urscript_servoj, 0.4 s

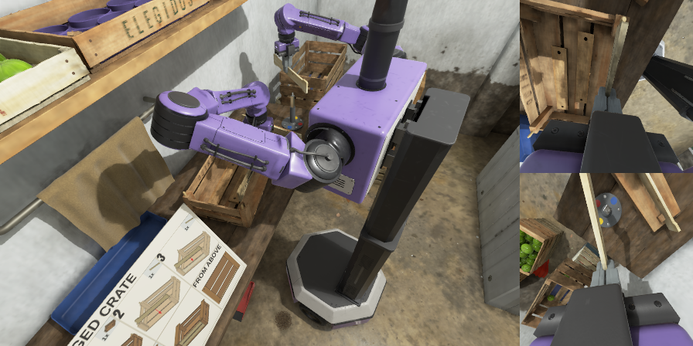R joints 77 64 118 98 -42 -137 -64, 507 -349 1082, -1 0 -100, 53 85 0, 6. L joints 126 33 59 129 -50 -77 33, 352 81 1013, 0 0 -100, -95 -31 0, 6. Torso joints 801. Base. Camera -93 597 1628, 45 -50 -74, -80 -59 -10
servoj([1.3385, 1.1098, 2.0646, 1.7050, -0.7335, -2.3836, -1.1236]) # right
rq_move(239) # right
servoj([2.1923, 0.5820, 1.0272, 2.2449, -0.8707, -1.3410, 0.5714]) # left
rq_move(239) # left
set_torso([0.801])
set_base([0.000, 0.000, 0.0000])

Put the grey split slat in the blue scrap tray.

servoj([1.3383, 1.1122, 2.0651, 1.7073, -0.7329, -2.3835, -1.1237]) # right
rq_move(255) # right
servoj([2.2344, 0.8553, 0.9506, 2.1887, -0.8335, -1.5003, 0.3134]) # left
rq_move(255) # left
set_base([0.000, 0.000, 0.0002])
